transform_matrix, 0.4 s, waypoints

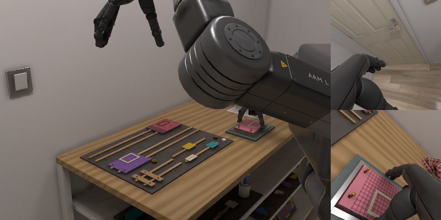R 70 -705 38, 1 -4 -100, 81 -58 3, 96, tips 15 -12 123, 24 106 124, 6 106 125, -10 39 65, -22 40 59. L 465 82 531, 0 0 -100, -100 0 0, 96, tips 15 12 123, 21 -106 124, 4 -106 125, -13 -107 122, -28 -104 102. Base. Camera 331 787 646, 8 -93 -35, -100 -9 0
right matrix: 0.580 0.815 0.009 0.070 0.814 -0.579 -0.043 -0.705 -0.030 0.032 -0.999 0.038; gripper: 0.096; thumb: 0.015 -0.012 0.123; index: 0.024 0.106 0.124; middle: 0.006 0.106 0.125; ring: -0.010 0.039 0.065; little: -0.022 0.040 0.059
left matrix: 0.000 -1.000 -0.002 0.465 -1.000 0.000 0.000 0.082 0.000 0.002 -1.000 0.531; gripper: 0.096; thumb: 0.015 0.012 0.123; index: 0.021 -0.106 0.124; middle: 0.004 -0.106 0.125; ring: -0.013 -0.107 0.122; little: -0.028 -0.104 0.102
base: 0.000 0.000 0.000

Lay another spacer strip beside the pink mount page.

right matrix: 0.580 0.814 0.009 0.070 0.814 -0.579 -0.043 -0.705 -0.030 0.032 -0.999 0.069; ring: -0.010 0.040 0.066; little: -0.021 0.039 0.060
left matrix: 0.000 -1.000 -0.002 0.465 -1.000 0.000 -0.001 0.082 0.001 0.002 -1.000 0.531
